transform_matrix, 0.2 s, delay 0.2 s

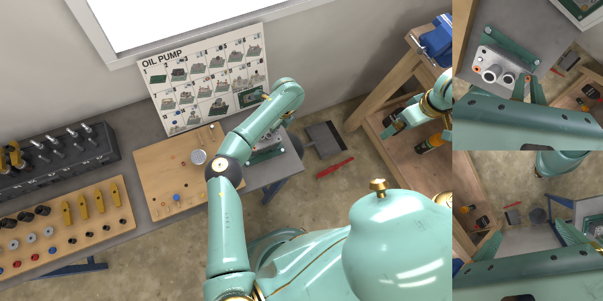R 310 -381 236, 0 0 -100, 0 100 0, 110. L 504 -97 90, 0 0 -100, 33 -94 0, 12. Base. Camera 189 211 953, 33 -13 -94, -38 -93 0
right matrix: -1.000 0.000 -0.001 0.310 0.000 1.000 0.000 -0.381 0.001 0.000 -1.000 0.236; gripper: 0.110
left matrix: 0.943 0.332 -0.004 0.504 0.332 -0.943 0.003 -0.097 -0.003 -0.004 -1.000 0.090; gripper: 0.012
base: 0.000 0.000 0.000

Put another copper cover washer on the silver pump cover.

right matrix: -1.000 0.000 0.000 0.310 0.000 1.000 0.000 -0.381 0.000 0.000 -1.000 0.236
left matrix: 0.943 0.333 -0.005 0.506 0.333 -0.943 0.003 -0.096 -0.004 -0.005 -1.000 0.086; gripper: 0.009
